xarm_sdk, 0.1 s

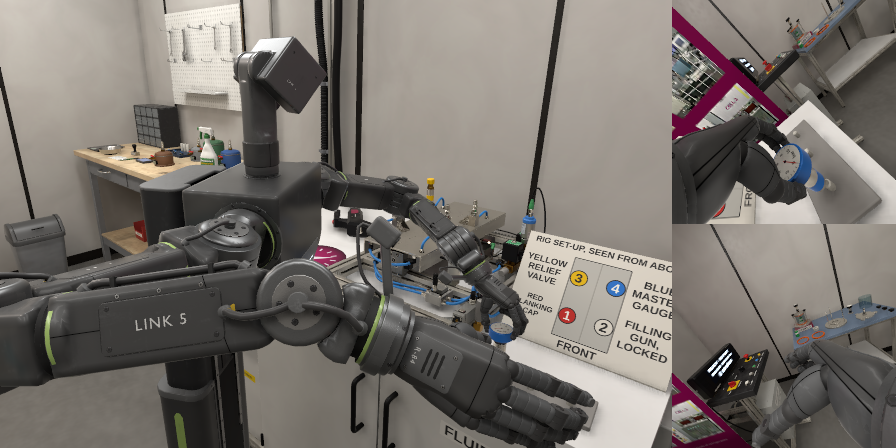R 455 -411 403, 67 61 -42, 67 -74 0, 81, tips 13 -10 103, 18 89 104, 3 90 105, -11 90 102, -24 88 86. L 524 126 119, 15 -8 -99, -88 45 -17, 43, tips 12 -8 105, 20 -65 105, 6 -64 105, -8 -34 48, -18 -34 43. Base. Camera 370 -769 650, -21 92 -33, 97 23 0
right.set_servo_cartesian([454.7, -411.4, 402.9, 179.9, -64.9, 42.2])
right.set_gripper_position(850)
right.move_thumb(12.6, -10.4, 103.3)
right.move_index(17.7, 89.0, 104.2)
right.move_middle(3.3, 89.7, 105.3)
right.move_ring(-10.5, 90.0, 102.1)
right.move_little(-23.6, 87.9, 85.7)
left.set_servo_cartesian([523.7, 126.4, 118.7, -170.2, 0.0, -117.4])
left.set_gripper_position(458)
left.move_thumb(12.5, -8.4, 104.7)
left.move_index(20.4, -64.7, 104.9)
left.move_middle(5.7, -64.2, 105.1)
left.move_ring(-7.9, -34.2, 47.8)
left.move_little(-18.0, -33.8, 43.4)
base.move(0.0, 0.0, 0.0)

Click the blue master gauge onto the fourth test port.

right.set_servo_cartesian([454.3, -411.3, 403.1, 179.8, -64.9, 42.2])
right.move_thumb(12.5, -10.3, 103.3)
right.move_index(17.8, 89.0, 104.3)
right.move_middle(3.3, 89.6, 105.3)
right.move_ring(-10.6, 89.9, 102.2)
right.move_little(-23.7, 87.8, 85.8)
left.set_servo_cartesian([535.0, 170.7, 169.2, -170.3, 0.0, -112.4])
left.set_gripper_position(300)
left.move_thumb(14.4, -33.4, 100.6)
left.move_index(19.1, -53.3, 103.0)
left.move_middle(5.4, -52.8, 102.0)
left.move_ring(-8.0, -34.5, 47.3)
left.move_little(-17.7, -34.1, 43.3)
